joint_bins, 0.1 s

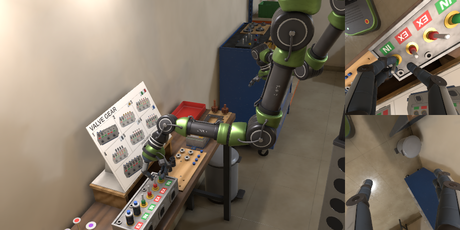R joints 20 21 71 -13 -113 -19, 558 -416 959, 27 -9 -96, 96 -1 27, 126, tips 0 -75 146, 12 74 147, -12 74 147. L joints 30 5 91 -26 -65 -137, 464 486 960, 0 0 -100, 38 93 0, 20, tips 0 18 145, 12 -21 147, -12 -17 146. Torso joints 813. Base. Camera -413 1164 1867, 64 -58 -50, -70 -71 -8

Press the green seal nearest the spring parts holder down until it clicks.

128 128 128 128 128 128 255 128 128 128 128 128 128 128 128 128 128 129 126 128 129 128 36 128 128 128 128 129 128 128 128 128 128 128 128 128
